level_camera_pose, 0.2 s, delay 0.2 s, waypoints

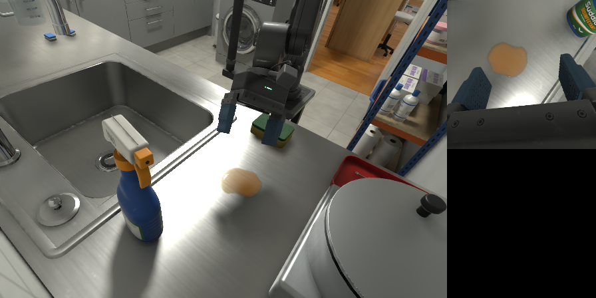R 79 307 358, -18 73 -66, -91 -37 -17, 94. Camera 1326, 7 70 71, 99 -10 0
R520577340482573434409463483094

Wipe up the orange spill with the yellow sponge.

R523578343488581443411465469094
